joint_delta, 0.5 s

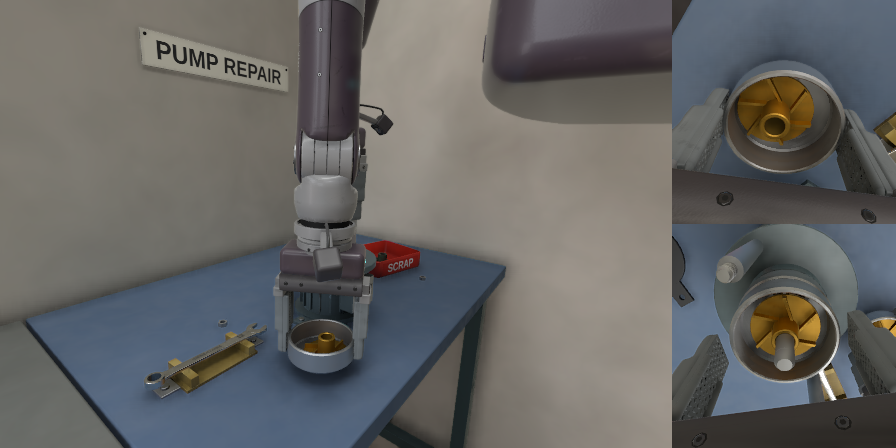R joints -32 40 29 94 -2 17 -41, 386 11 178, 2 0 -100, -96 27 -1, 94. L joints -12 29 90 60 -40 1 -8, 294 144 36, 0 1 -100, 87 50 0, 82. Torso joints 857. Base. Camera 56 447 276, 58 -79 -23, -80 -60 3

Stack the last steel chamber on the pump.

R592490458468513584581500 L485357278860508507478487 B500500500
